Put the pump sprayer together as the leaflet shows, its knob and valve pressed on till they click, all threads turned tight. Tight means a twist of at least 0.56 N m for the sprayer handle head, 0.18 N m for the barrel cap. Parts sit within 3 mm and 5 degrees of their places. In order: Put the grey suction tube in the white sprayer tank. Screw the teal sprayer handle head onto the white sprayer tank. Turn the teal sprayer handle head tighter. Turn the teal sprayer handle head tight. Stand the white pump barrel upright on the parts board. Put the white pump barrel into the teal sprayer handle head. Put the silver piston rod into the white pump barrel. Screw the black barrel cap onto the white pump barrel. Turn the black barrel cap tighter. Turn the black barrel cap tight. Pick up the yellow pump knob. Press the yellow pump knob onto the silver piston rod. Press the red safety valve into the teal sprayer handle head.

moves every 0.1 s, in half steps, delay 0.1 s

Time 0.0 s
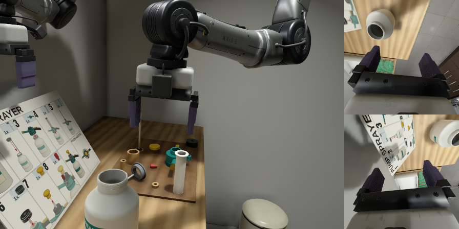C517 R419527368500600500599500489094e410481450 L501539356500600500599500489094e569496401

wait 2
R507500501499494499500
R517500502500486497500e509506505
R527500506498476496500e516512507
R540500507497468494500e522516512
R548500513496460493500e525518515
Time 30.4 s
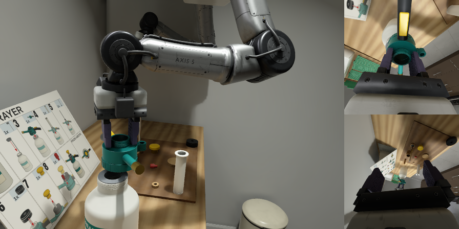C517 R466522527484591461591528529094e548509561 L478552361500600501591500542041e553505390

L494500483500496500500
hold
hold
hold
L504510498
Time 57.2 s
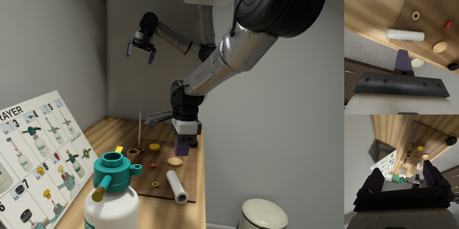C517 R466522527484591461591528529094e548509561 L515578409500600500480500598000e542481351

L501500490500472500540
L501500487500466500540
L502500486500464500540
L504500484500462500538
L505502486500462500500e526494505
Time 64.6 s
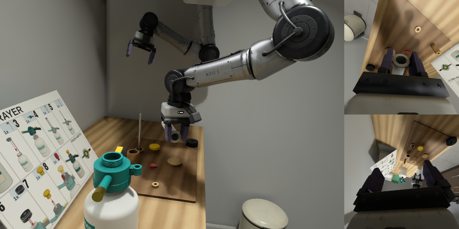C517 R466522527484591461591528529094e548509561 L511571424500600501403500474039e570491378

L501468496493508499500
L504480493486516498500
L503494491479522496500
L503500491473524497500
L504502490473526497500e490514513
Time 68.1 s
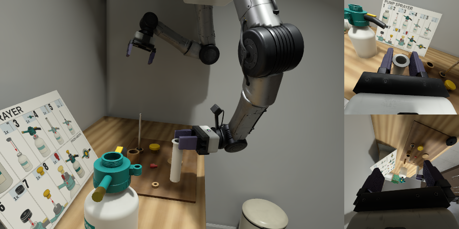C517 R466522527484591461591528529094e548509561 L511568413403499475475499597039e553500380

L500508500
L501518499
L500528500
L500532500
L500528500
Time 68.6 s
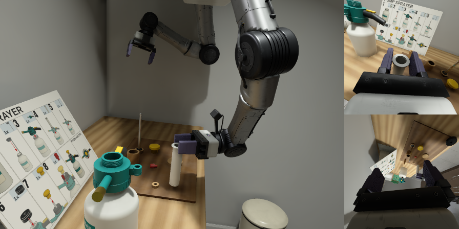C517 R466522527484591461591528529094e548509561 L511574413403499475475499597039e552503385

L500518500
L500508500
L500502500499500499521
hold
hold
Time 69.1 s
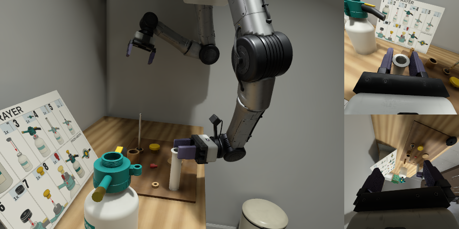C517 R466522527484591461591528529094e548509561 L511576413403500475475500597042e552504387

hold
hold
hold
hold
hold
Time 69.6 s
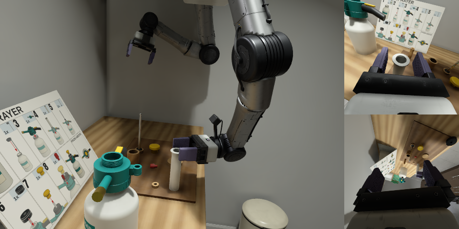C517 R466522527484591461591528529094e548509561 L511576413403500475475500597060e552504387

L514498502
L527496506501500499496
L543492513
L547488514501500496500
L529490510504500487500
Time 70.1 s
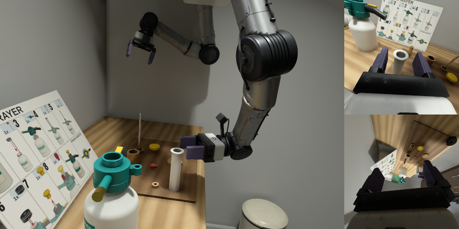C517 R466522527484591461591528529094e548509561 L519575416403502475475500597059e556503387

L504492507505500477500
L489492509508500469500e497476451
L488490510509500464500
L489490509510500463500
L489490506512502461500
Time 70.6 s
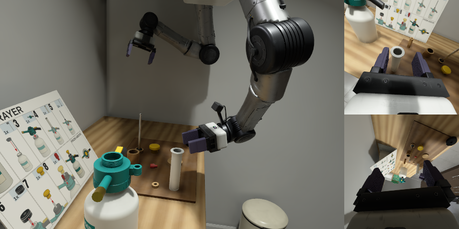C517 R466522527484591461591528529094e548509561 L518572418408531476475500597056e557496375

L489490506512502461500
L489488503510500463500
L490488505510500463500
L490488502509500462500
L490486499509500462500
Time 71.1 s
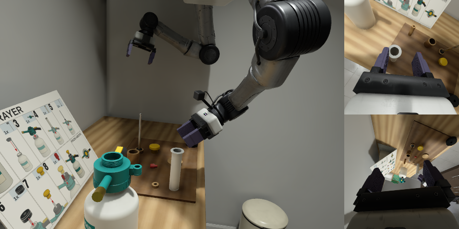C517 R466522527484591461591528529094e548509561 L515569419425563481475500597056e555489364

L491486497510500463500
L493486496512500461500
L493486496512500461500e464478463
L494486495510502463500
L496486493509502462500
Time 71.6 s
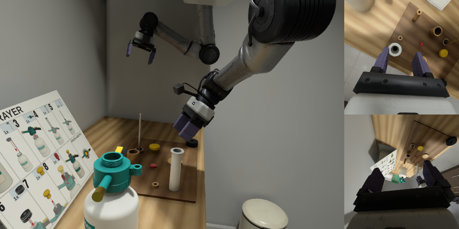C517 R466522527484591461591528529094e548509561 L513565418452587488475499597056e547483354

L498486490510500460500
L497486489510500460500
L498486487510500460500
L498488487510500463500
L500500489509500467500
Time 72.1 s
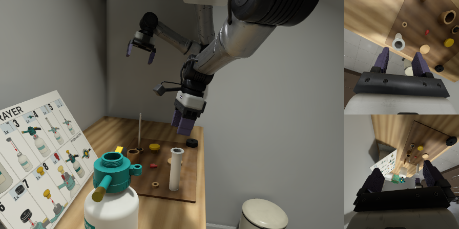C517 R466522527484591461591528529094e548509561 L513561415486599497475499597056e536477347

L501516490506500473500
L501528496504500481500
L500530497503500491500
L500520500
hold
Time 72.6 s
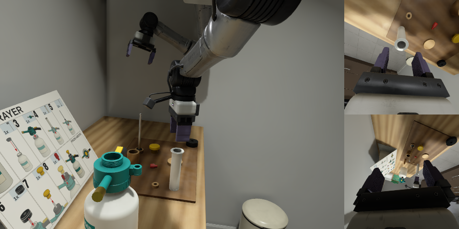C517 R466522527484591461591528529094e548509561 L513567414500600501475499597056e532478347

L500500500
hold
L500502500
L499512499
L499524499500498500500
L497540500
L497550500
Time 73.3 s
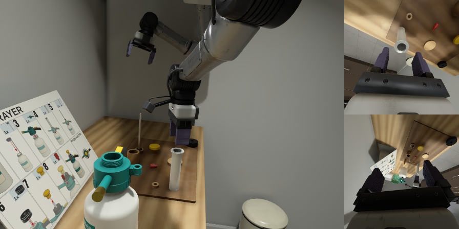C517 R466522527484591461591528529094e548509561 L512570414500600501475499597056e533479348

L497546500
L499532499
L501516499
hold
hold
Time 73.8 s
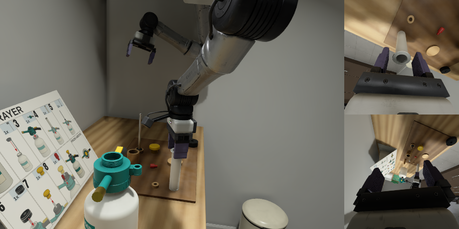C517 R466522527484591461591528529094e548509561 L512580414500600501475499597056e532484352

L499500501499500499496
hold
hold
hold
hold
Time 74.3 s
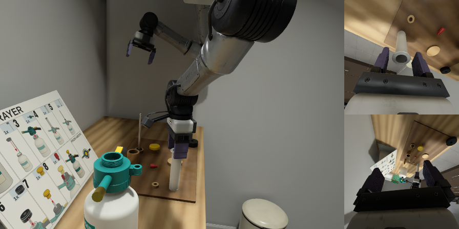C517 R466522527484591461591528529094e548509561 L512580414500600500475500597054e532484352

L500498500500500500496
hold
L501500499500500500496
hold
L500500500499500501496
